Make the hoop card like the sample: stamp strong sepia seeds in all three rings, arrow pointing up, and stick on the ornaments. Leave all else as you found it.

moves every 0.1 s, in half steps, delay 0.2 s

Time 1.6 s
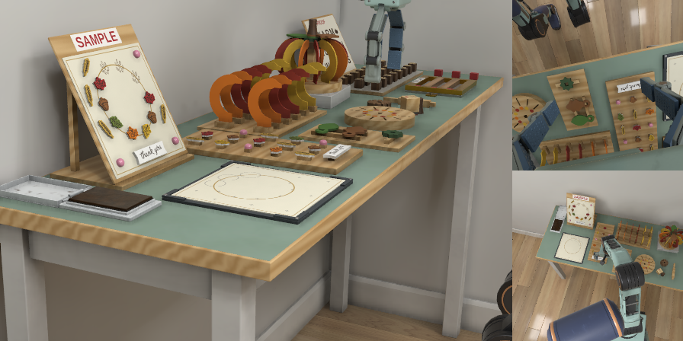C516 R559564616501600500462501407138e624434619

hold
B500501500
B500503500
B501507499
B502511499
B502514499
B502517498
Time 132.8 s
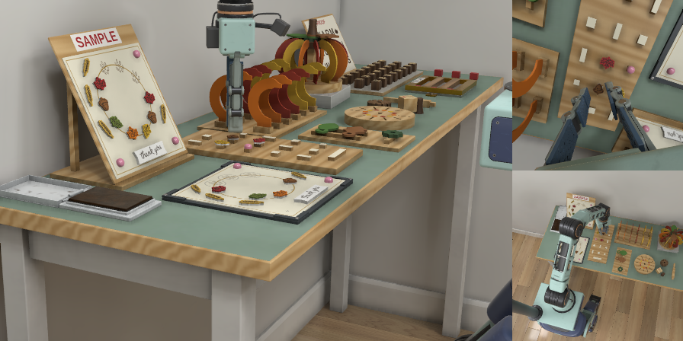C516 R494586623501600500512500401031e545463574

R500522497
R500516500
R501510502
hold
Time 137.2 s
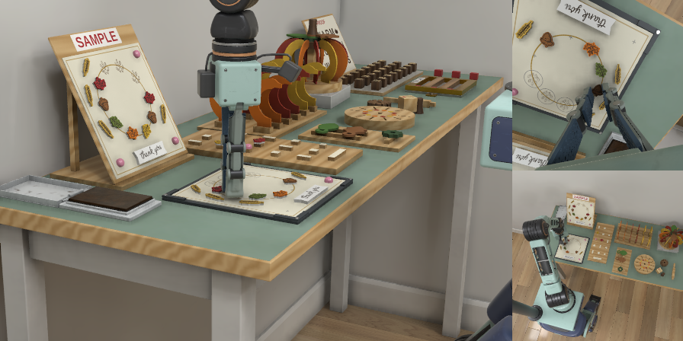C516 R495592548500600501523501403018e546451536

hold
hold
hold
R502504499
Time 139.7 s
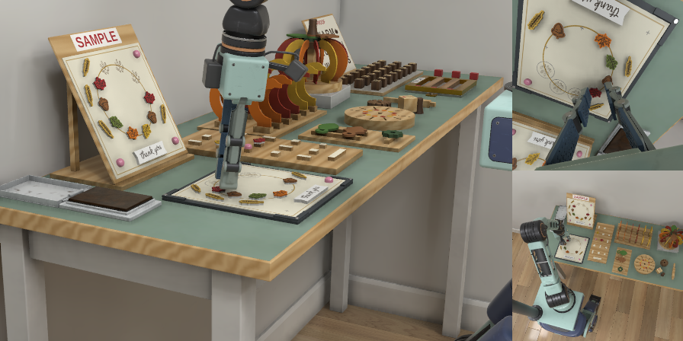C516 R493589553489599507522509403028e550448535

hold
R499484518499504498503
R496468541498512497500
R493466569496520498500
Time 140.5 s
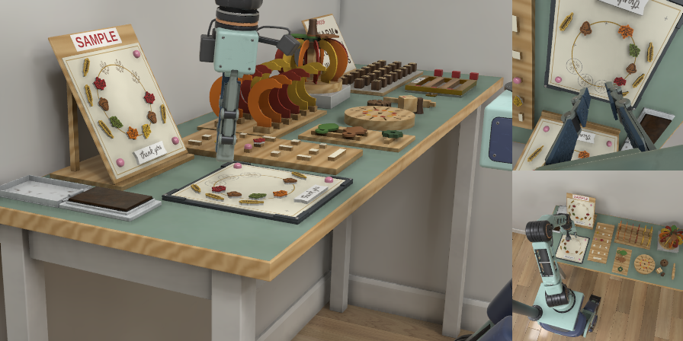C516 R492582569493600505507506400031e552446541

R492498600496528495500
R493502602496528498500
R492504597496528498500
R492510595498526497500
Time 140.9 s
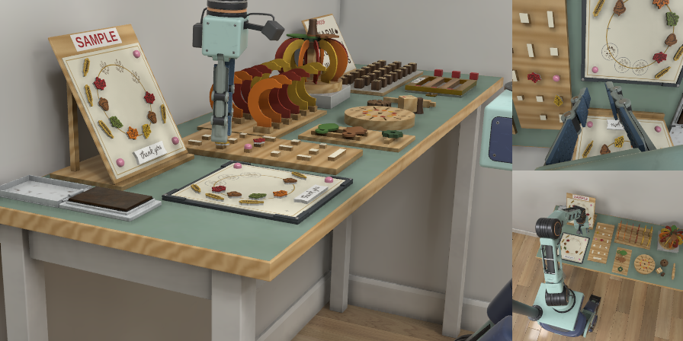C516 R489581591498600503485503401031e547452550

R492514585498524497500
R495518562498518497500
R498518540499510498500
R498512517
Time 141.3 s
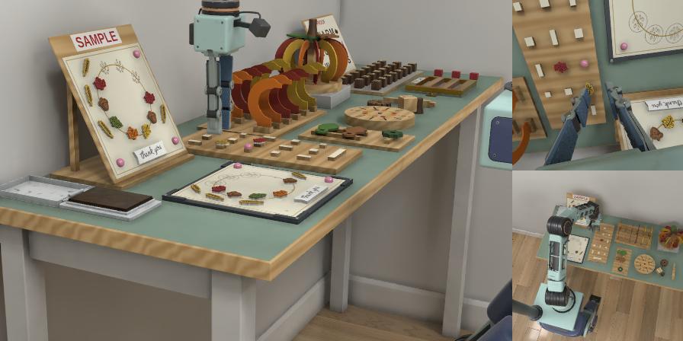C516 R488583610501600500467501406031e542460561

R500504503501502502500
R500500500
hold
hold
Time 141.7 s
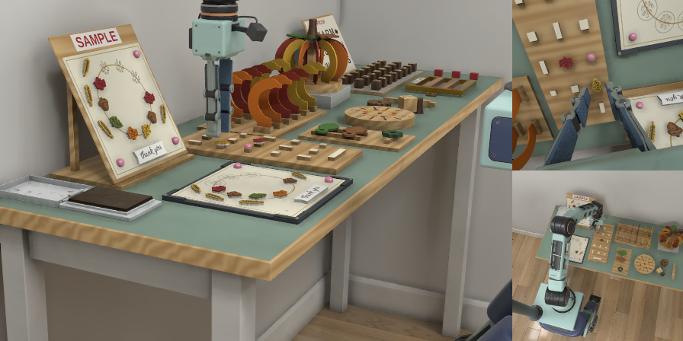C516 R487585613501600500464500407031e540464565

hold
R500510500
R500520500
R500522500
R500516500
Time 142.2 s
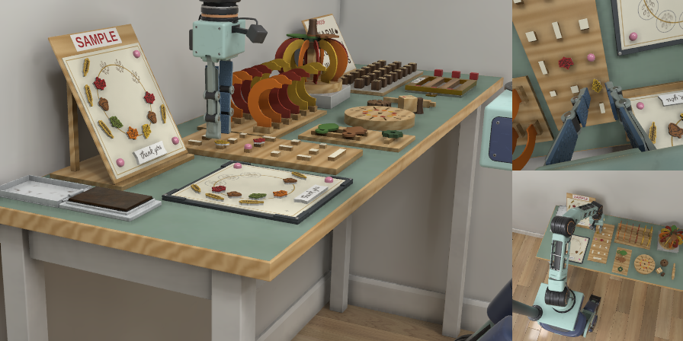C516 R487587613501600500464500407032e540465565

R500508500
hold
hold
hold
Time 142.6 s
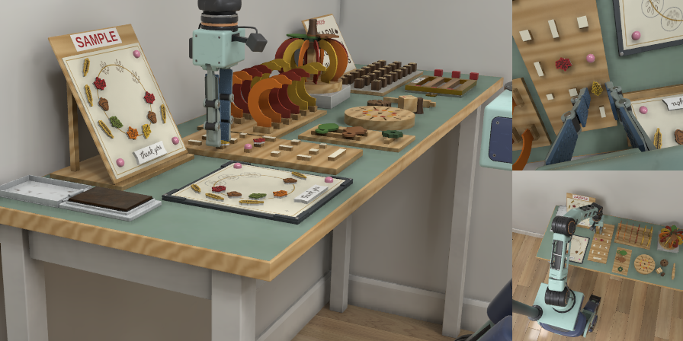C516 R487590613501600500464500407031e539466566

R500500500500500500484
hold
hold
hold
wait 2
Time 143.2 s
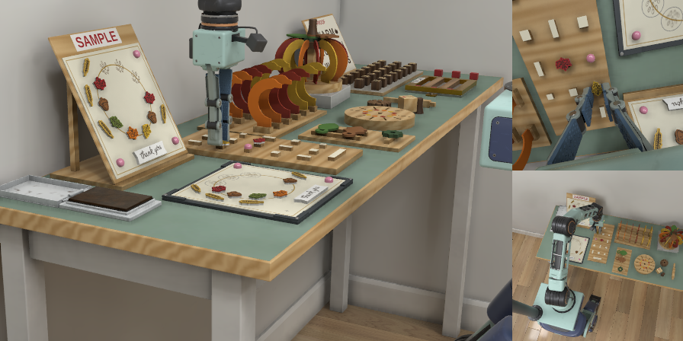C516 R487590613501600500464500407019e539466566

R504490492500502500495
R511474479500508500500
R524468456500518500500
R537478431500528500500
R545490415499536498500
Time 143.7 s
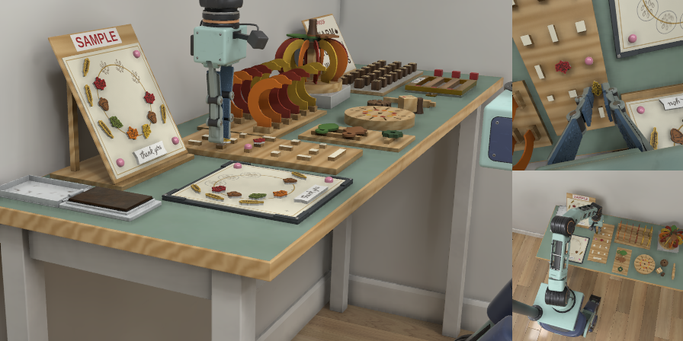C516 R488587611500600500462500408019e540464564

R547496410499538498500
R547500410499538498500e519466437
R549502409499538498500
R547504410499536498500
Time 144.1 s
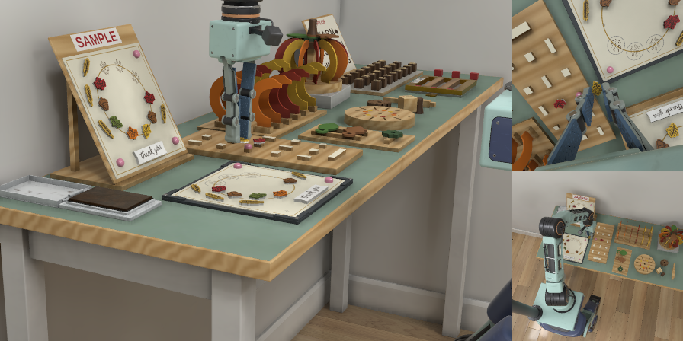C516 R498584595500600500440500420019e546453552

R548506412499536498500
R548508412499538498500
R545510415499536498500
R537514431499528498500
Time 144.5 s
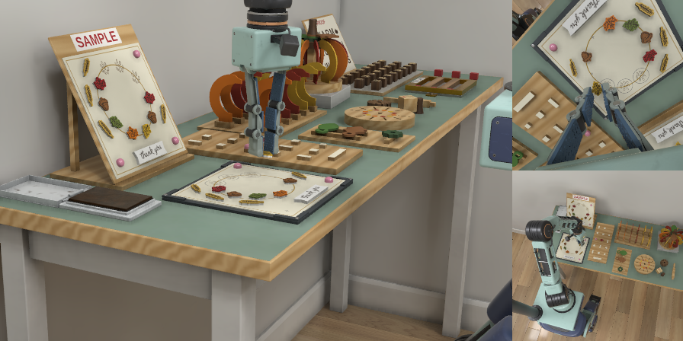C516 R508585575500600500420500440019e552446540

R526518449499520498500
R515516473499512498500
hold
hold
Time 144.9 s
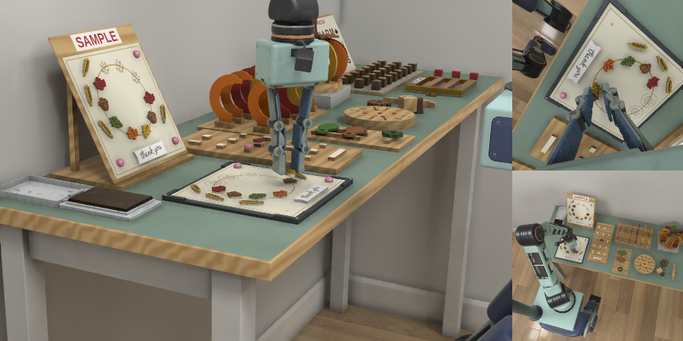C516 R517587560500600501409501458019e555444531

R500500500
hold
R500506500
R500514500500502500500
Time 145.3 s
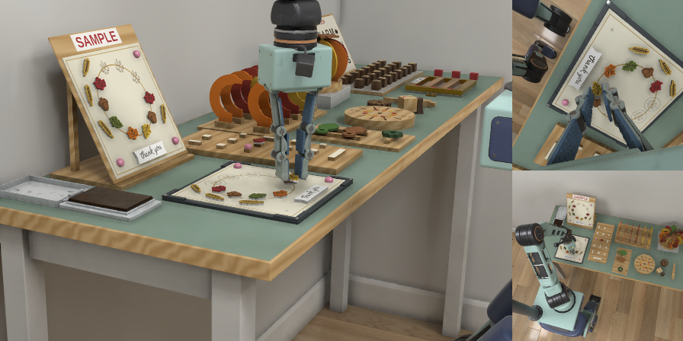C516 R518589559501600500408501460019e555444531

R500518500
R500514500
R500510500
R500508500
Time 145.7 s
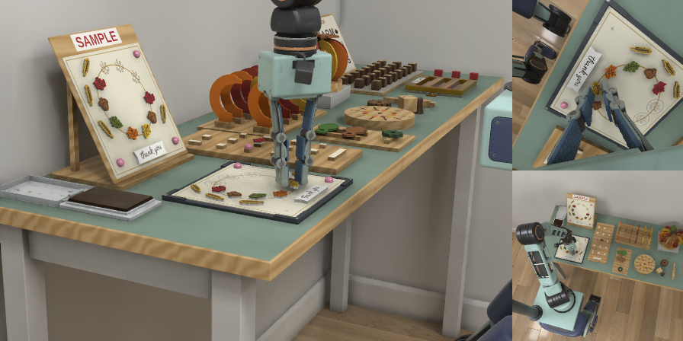C516 R518591559501600500408501461019e553445532

hold
hold
R498502501501500502510
R498502501500500500509
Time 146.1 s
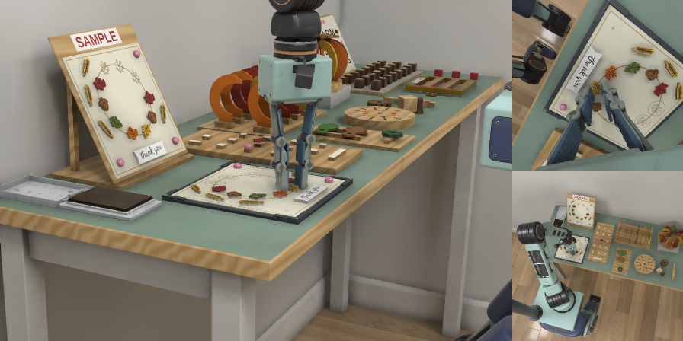C516 R518593559501600500408501461019e552446532

hold
hold
R502498499
R502492499
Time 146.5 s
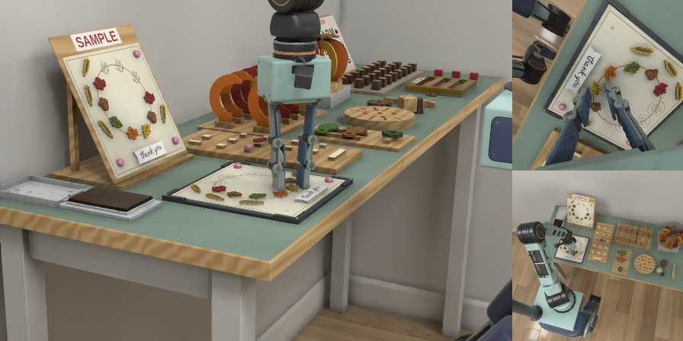C516 R518593559501600500408501461028e552446532

R503484500503500500500
R516486508514500495500
R530494512525500490500
R522500508519500493500
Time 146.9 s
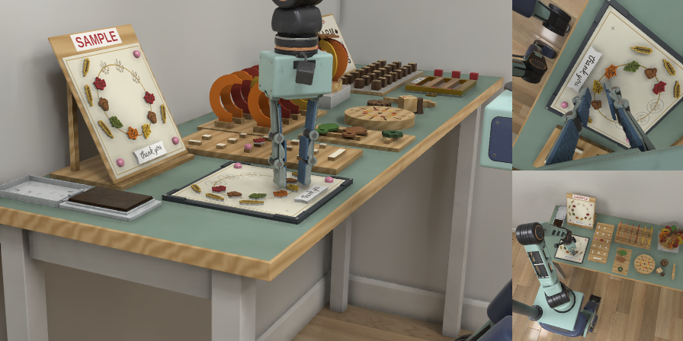C516 R518591560501600502408502461028e553445531

R508504504
hold
R500504500
R499504498
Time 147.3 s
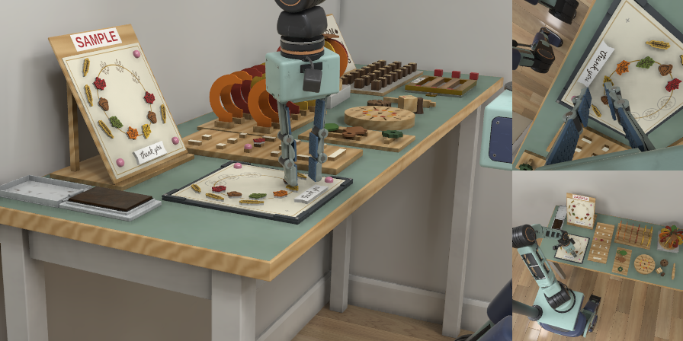C516 R522591561505599513408510462028e554446522

hold
R500502500
R500498500
R500500500
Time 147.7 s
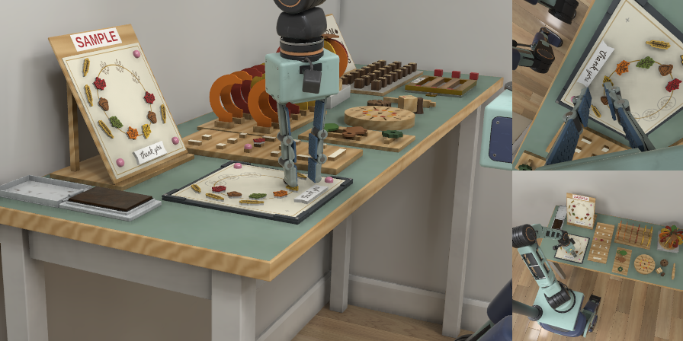C516 R522591561505599513408510462028e553446522

R500502500
R500504500
hold
R500494500
R500486500
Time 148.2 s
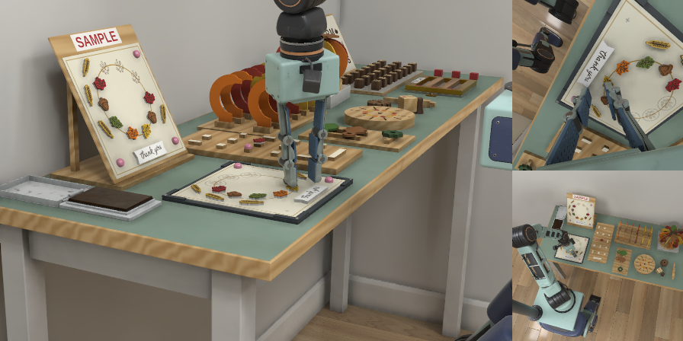C516 R522591561505599513408510462028e553446522

R502486499
hold
hold
hold
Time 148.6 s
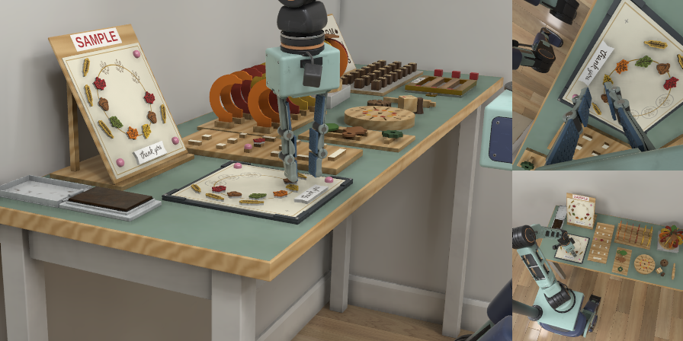C516 R522589561505599513408510462028e555445522

R493484518500492500509
R488468537497482500500
R484468558496474501500
R479478572496470501500
R479484577494466499500
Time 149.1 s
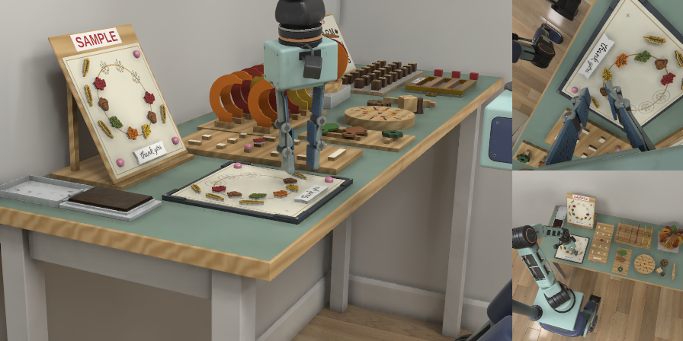C516 R521585565505599512411510456035e557444525

R479488577494466499500
R480492579494464499500
R479496577496464501500e485514552
R479498577497466500500e485518552
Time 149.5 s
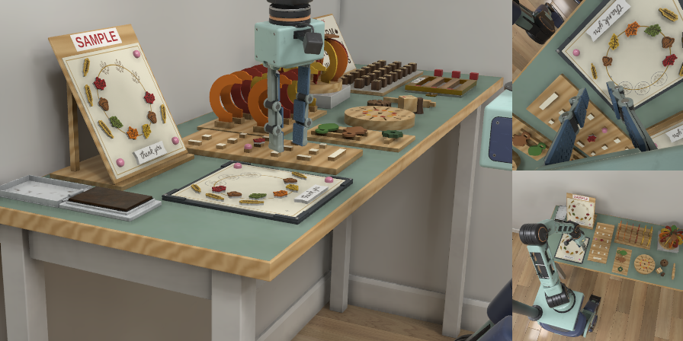C516 R516581581502600508424507435037e556443538

R479500577497466500500e485520559
R477502578496466501500e488524563
R478506576496466501500
R479510572496466501500
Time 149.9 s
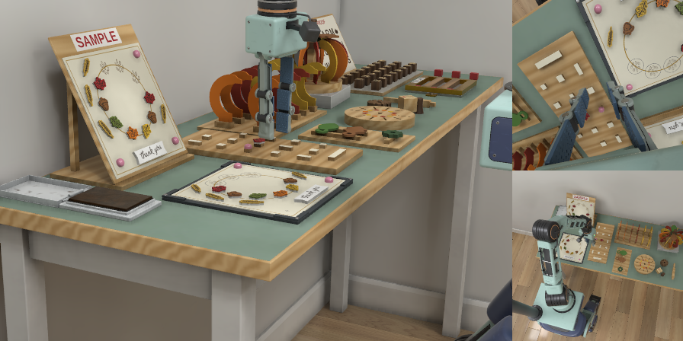C516 R511581597502600505444505418037e552447550

R483512566496470501500
R488516550497478500500
R490518530498486501500
R494512512
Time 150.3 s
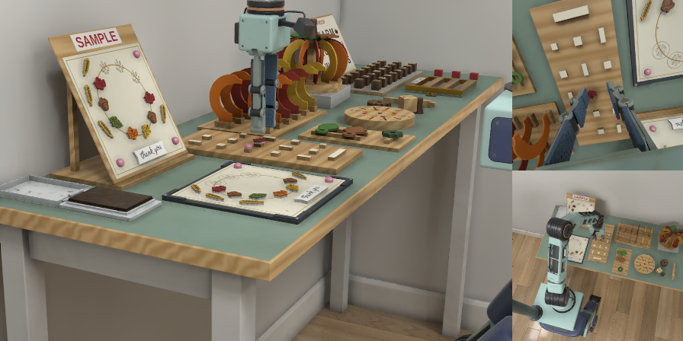C516 R507583613501600501466501406037e549453564

R499504506
hold
hold
R500508500
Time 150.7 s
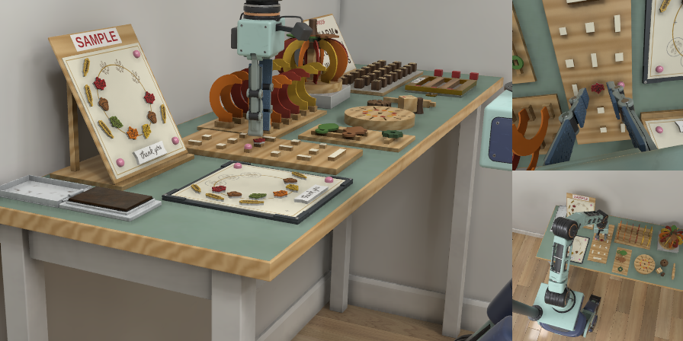C516 R505585617501600500472500404037e548457568

R500518500
R499522498
R499516498
R500508500
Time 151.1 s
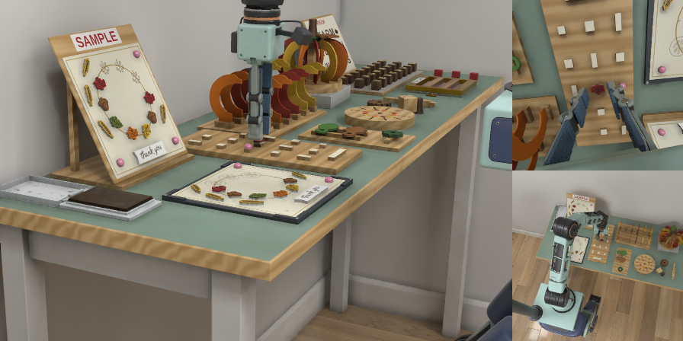C516 R505588617501600500471500404037e548457568

hold
hold
hold
R500500500502498499485
hold
